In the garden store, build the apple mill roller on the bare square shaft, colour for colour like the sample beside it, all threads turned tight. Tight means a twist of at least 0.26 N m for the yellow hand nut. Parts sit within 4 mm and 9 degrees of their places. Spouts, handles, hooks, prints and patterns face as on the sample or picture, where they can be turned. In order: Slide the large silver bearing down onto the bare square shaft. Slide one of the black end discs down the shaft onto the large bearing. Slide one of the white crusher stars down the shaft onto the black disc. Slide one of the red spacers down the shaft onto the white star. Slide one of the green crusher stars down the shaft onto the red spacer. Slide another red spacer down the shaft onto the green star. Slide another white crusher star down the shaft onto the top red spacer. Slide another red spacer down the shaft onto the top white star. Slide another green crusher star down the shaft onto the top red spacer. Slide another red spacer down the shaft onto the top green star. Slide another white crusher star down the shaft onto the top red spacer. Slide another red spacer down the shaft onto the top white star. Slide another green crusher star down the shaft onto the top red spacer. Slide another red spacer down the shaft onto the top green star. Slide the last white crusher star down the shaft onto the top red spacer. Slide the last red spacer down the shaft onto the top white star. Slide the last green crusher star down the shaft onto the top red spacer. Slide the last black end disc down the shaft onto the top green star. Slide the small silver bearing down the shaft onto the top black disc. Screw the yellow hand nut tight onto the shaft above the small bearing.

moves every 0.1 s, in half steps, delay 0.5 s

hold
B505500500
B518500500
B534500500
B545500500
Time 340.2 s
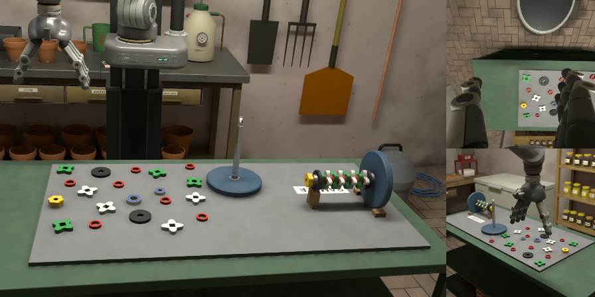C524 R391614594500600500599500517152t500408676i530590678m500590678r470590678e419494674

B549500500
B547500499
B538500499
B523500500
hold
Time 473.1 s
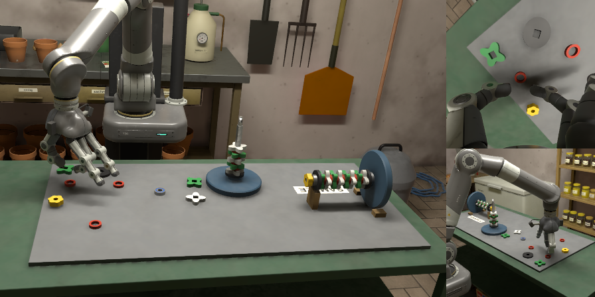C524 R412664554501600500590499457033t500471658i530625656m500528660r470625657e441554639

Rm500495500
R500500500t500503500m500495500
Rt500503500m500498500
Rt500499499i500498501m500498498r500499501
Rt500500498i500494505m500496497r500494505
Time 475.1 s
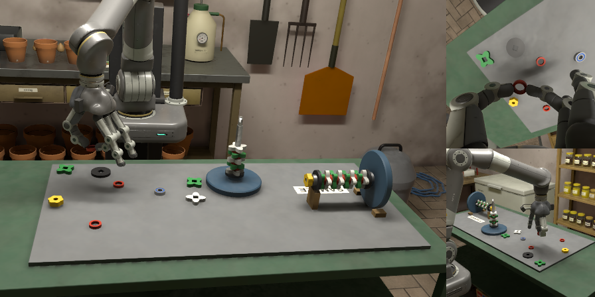C524 R429646557499600500594500466021t500475658i530603672m500520660r470603672e442550650

R595454517501486498500
R596456515501486498500
R597460516501488498500
R599462516500488500500
R599464518502486501500
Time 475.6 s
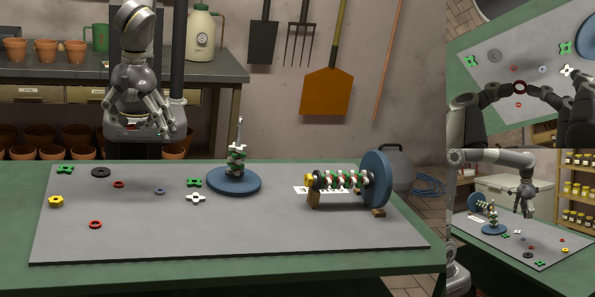C524 R458629562499600500598501480021t500475658i530604671m500520660r470604671e444548659

R599468518502486501500
R601474517501486498500e537510488
R603478517501486498500
R605490518500486500500
R599504516500488500500
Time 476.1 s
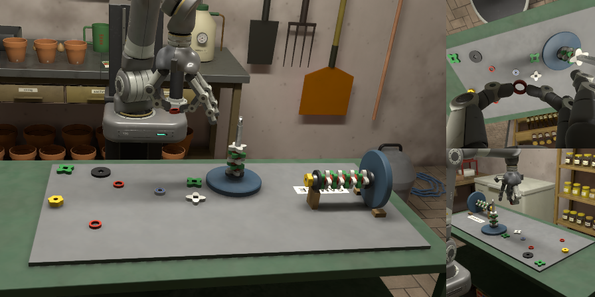C524 R482618566499600500600501491021t500475658i530604671m500520660r470604671e447548659

R583518516501492498500
R564528510
R540528505499498498500
R520520504
R507508504
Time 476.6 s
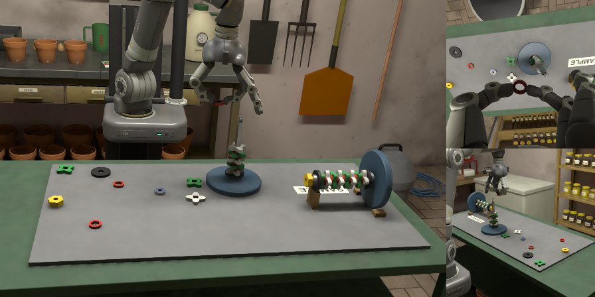C524 R514614571499600500600501506021t500475658i530604671m500520660r470604671e460552653

hold
hold
R498500499
hold
hold
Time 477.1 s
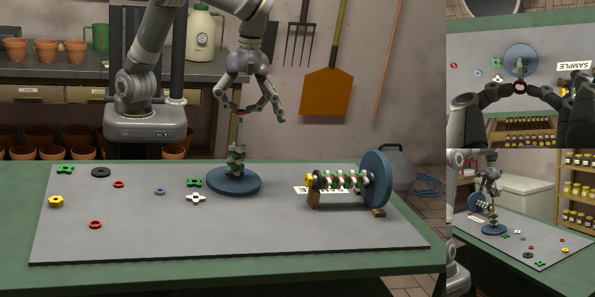C524 R524619573500600500600500508021t500475658i530604671m500520660r470604671e464554652

R500502500501500502500
R499506502503500505500
R499512502
R499516502
R498522499
R501526498
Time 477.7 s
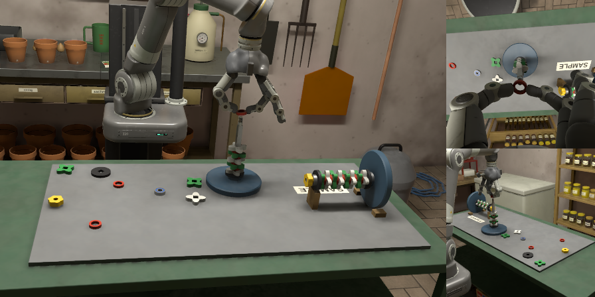C524 R524619573500600500600500508021t500475658i530604671m500520660r470604671e464554652

R500528500
R499528502
R500528500
R500532500
R500540500
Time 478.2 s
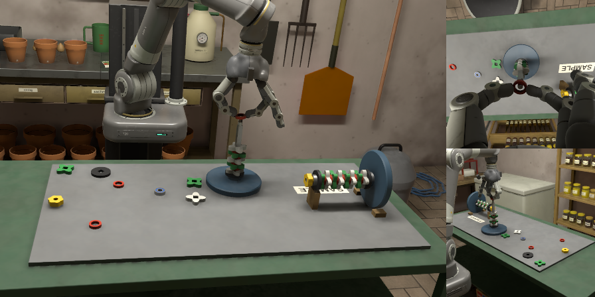C524 R524624573498600501600502508021t500475658i530604671m500520660r470604671e465555651

R498546501
R498544499
R500536500
R500524500
R500512500i500501500m500498500r500501500
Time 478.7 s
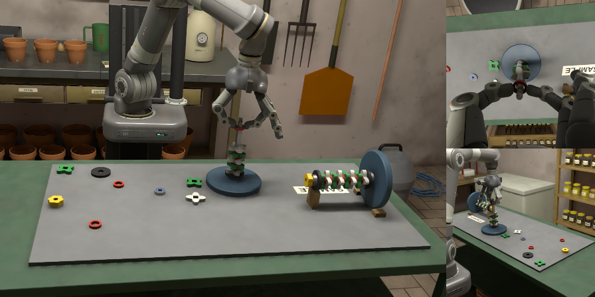C524 R524632573498600501600502508021t500476658i530604671m500520660r470604671e466555651

R498506501t500501500i500501500m500499500
R498504499t500499500i500499500m500501500r500499500
R500500500t500497500i500499500m500502500r500499500
Rt500496500m500503500
Rt500495500m500504500
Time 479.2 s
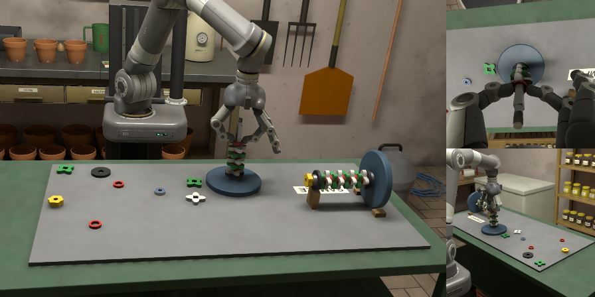C524 R524642573498600501600502508021t500476658i530604671m500520660r470604671e466555650

Rt500497500i500509495m500504500r500509495
Ri500512492r500514491
Rt500501500i500513491r500515490
R497494503t500496500i500512491m500505499r500511491
R495486509r500507494
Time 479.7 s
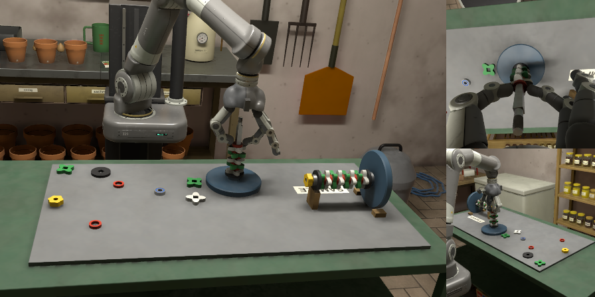C524 R524643573498600501600502508025t500474658i530604671m500522660r470604671e466555650

R487482530i500505496m500504500r500504496
R476486555i500503498r500503498
R463490577
R454494587
R435502575
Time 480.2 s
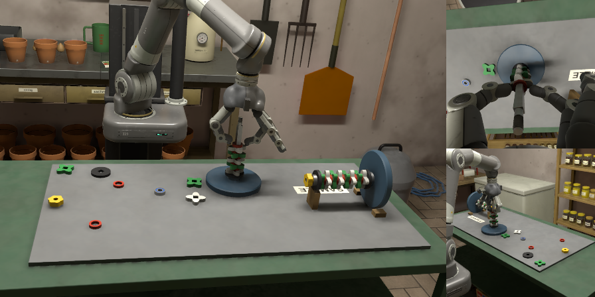C524 R524642574498600501600502508035t500470657i530621660m500528660r470621660e466555651

R414510552
R401516525501506502500
R400518508501514502500
R407518496502524501500
R419516491502532501500
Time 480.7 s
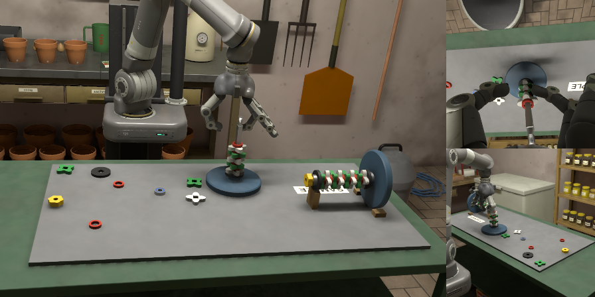C524 R516639590498600500600502508040t500467657i530625657m500531660r470625657e454549663

R425516487499538502500
R429514486499538502500
R430514484500538500500
R430514482500536500500
R431514480500536500500
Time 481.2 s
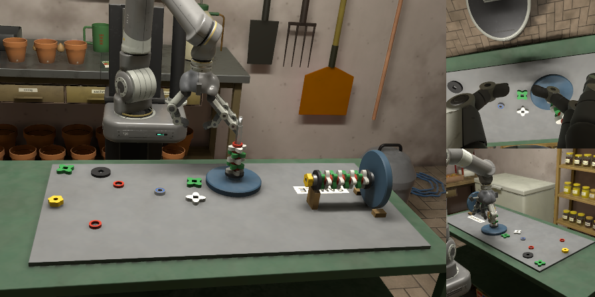C524 R491643597499600501600501497040t500467657i530625657m500531660r470625657e439545675

R431516480499538502500
R431516480499538502500
R431516480500536500500
R431516480498536499500
R431516478498536501500
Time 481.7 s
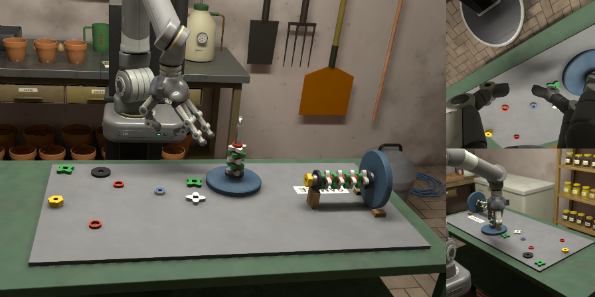C524 R470648593499600501593501462040t500467657i530625657m500531660r470625657e435545677

R431514478499536502500
R431514478499536502500
R431516480500538500500
R431516480498538499500
R431514478498536501500
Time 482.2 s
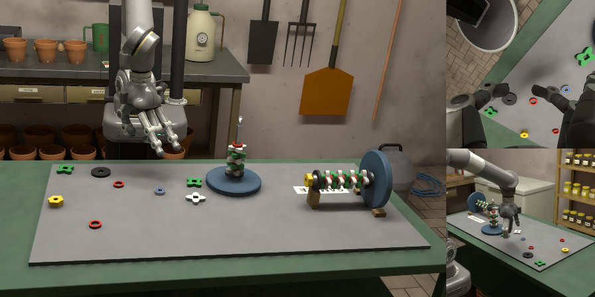C524 R449653586500600501570501429040t500467657i530625657m500531660r470625657e434545675

R431514478499536502500
R433516479499536502500
R431516480498536501500e513506462
R429514479498532499500e512508460
R431514478500524500500
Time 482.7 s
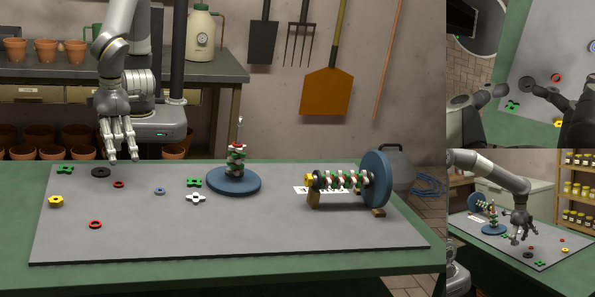C524 R432657581500600501544501410040t500467657i530625657m500531660r470625657e436545670

R442514483499514502500
R464510489
R483502495
hold
hold
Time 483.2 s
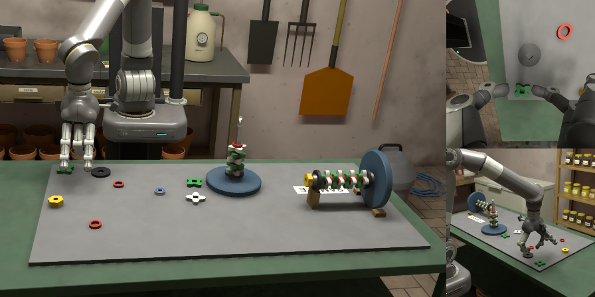C524 R411661575501600501508501400040t500467657i530625657m500531660r470625657e438548656

R502500501
R500500500500502500500
R500500500
R500504500
R502512499
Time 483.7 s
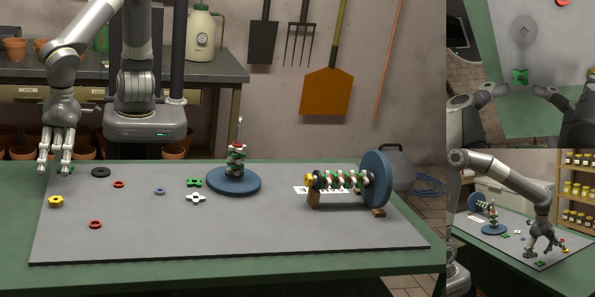C524 R403663572500600500505500400040t500467657i530625657m500531660r470625657e438549653

R501524498
R501542498
R501548498
R502538501
R499522502t500506500m500495500
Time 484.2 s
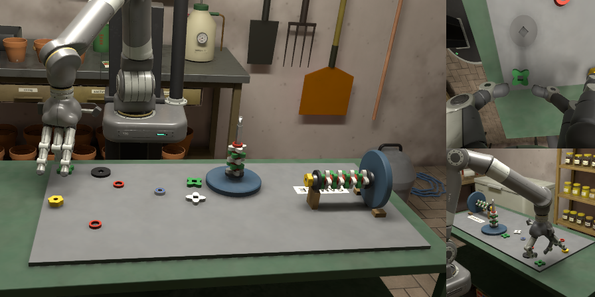C524 R403664572500600500504500400040t500467657i530625657m500531660r470625657e439549652

R499510502
R500504500m500495500
Rt500503500m500495500
Rt500498500m500499499
Rt500500499i500498501m500496498r500499501
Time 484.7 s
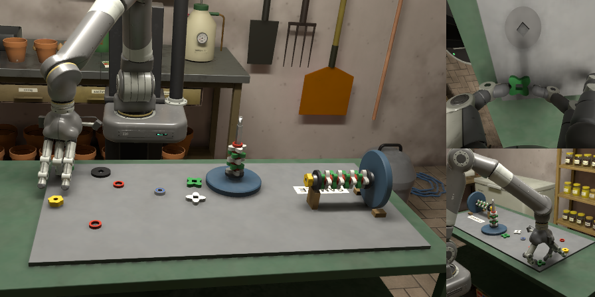C524 R404673572500600501504501400040t500467657i530625657m500531660r470625657e440551647

Rt500502498i500494505m500494497r500495504
R500498500i500493506r500491508
R500488500t500504499i500492506m500494499
R504474499i500492506m500495499r500492506
R516458501i500492506r500492506
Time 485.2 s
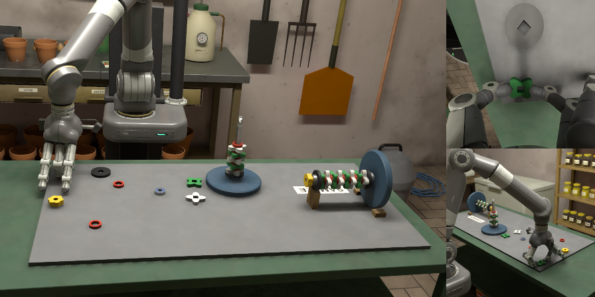C524 R404675572500600500504500400030t500472658i530625657m500526660r470625657e440551646

R535446500i500492505r500492505
R558440500500498500500i500492505r500494504
R577440501500494500500t500503499i500492505
R587444500500492500500i500492504r500496502
R592452500502492499500
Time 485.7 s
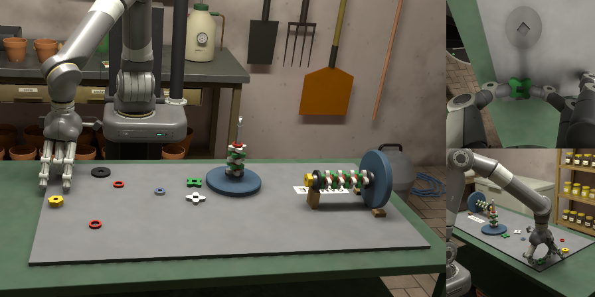C524 R404672572500600500504500400029t500472658i530615665m500524660r470615665e439551648

R596456501502492499500
R598458501500492500500r500497501
R598458501500492500500m500496499r500497502
R596458501502492499500r500497502
R596458501501492498500r500498501
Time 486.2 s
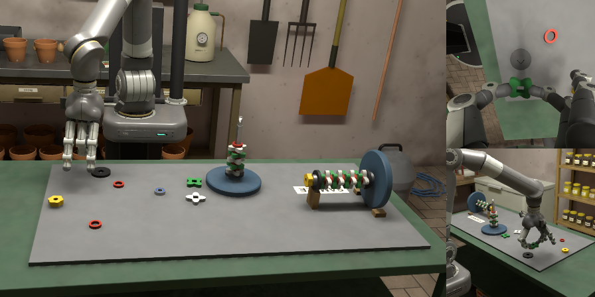C524 R421656572499600499507499400029t500472658i530603673m500524660r470606671e439547661

R595458503501492498500
R595458503501492498500
R596460499500492500500
R596458499500492500500
R598458501501492498500
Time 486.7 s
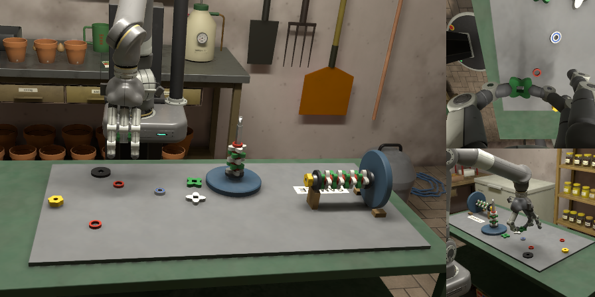C524 R448644572499600500515500401029t500472658i530599674m500524660r470601674e440546666

R596460501501492498500
R596462501501492498500
R599464502500490500500
R600468500500492500500e550514477
R600472500501492498500
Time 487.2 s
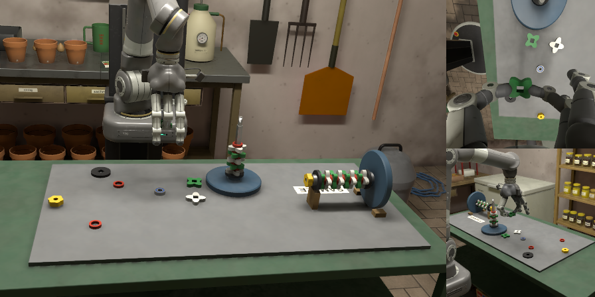C524 R477631573499600500523500403029t500472658i530599674m500524660r470600674e446547664

R596480501501492498500
R581490501
R565496500
R544502500
R523504500
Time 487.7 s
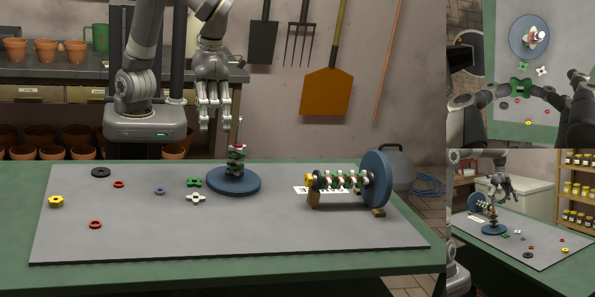C524 R502621573499600500530500405029t500472658i530599674m500524660r470600674e455549659

R508502500
hold
hold
hold
hold
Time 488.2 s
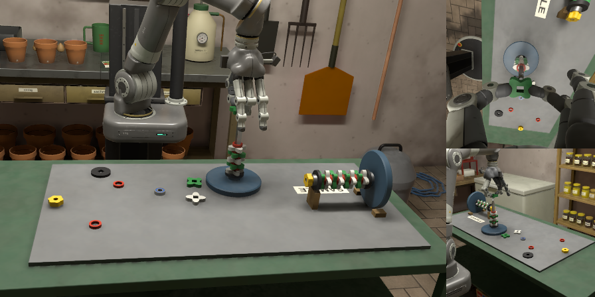C524 R523619573500600500533500406029t500472658i530599674m500524660r470600674e466554653

R498504499500498500500
R498510499500496500500
R500516500
R499518502
R499522502
R498526499
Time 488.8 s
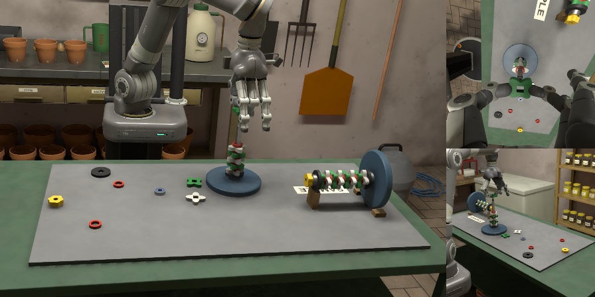C524 R524619573500600500534500406029t500472658i530599674m500524660r470600674e466554653

R499528498
R500530500
R499534502
R500542500
R501546498i500503499m500497499r500502499
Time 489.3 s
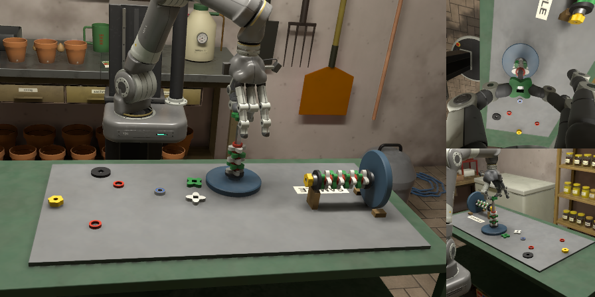C524 R524624573500600500535500406029t500472658i530599674m500524660r470600674e466554653

R498546499i500506497r500506497
R498534499i500507496r500507496
R500522500t500502499i500504498m500498499r500504497
R500510500t500501500i500499501m500499500r500498501
R500504500t500499500i500496503m500501500r500495503
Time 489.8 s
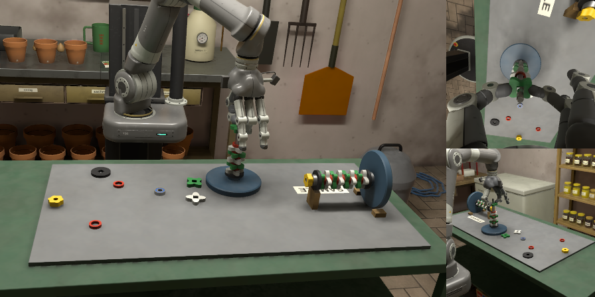C524 R524633573500600500535500406029t500472658i530599674m500524660r470600674e466554653

Rt500498500m500502500
Rt500496500i500497501m500503500
Rt500496500m500503500
Rt500498500i500509494m500503500r500510494
Ri500516490r500516490
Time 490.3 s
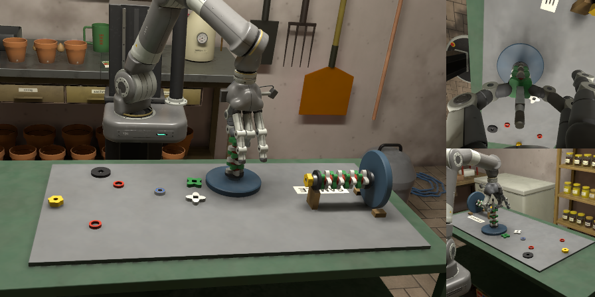C524 R524642573500600500535500406030t500472658i530606671m500525660r470605671e467555652

R503490503i500516490r500516489
R513482506i500513491r500513490
R535482510i500509493r500509493
R555486510t500501500i500506495m500499499r500507494
R565492485500498500500t500504499i500502498m500495498r500501499
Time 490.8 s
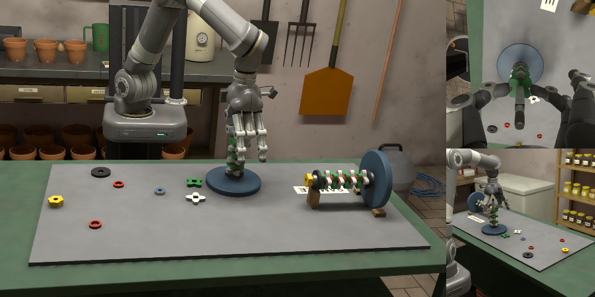C524 R524642573500600500535500406037t500468658i530606670m500529660r470606671e467555652

R563496454500496500500t500503500i500502498m500498500r500501499
R549502425500488500500t500503499i500500499m500496499r500501499
R531504409500482500500t500499501i500502498m500501501r500504496
R494508405501478498500t500500501i500504496r500504496
R458516409499474498500i500505496
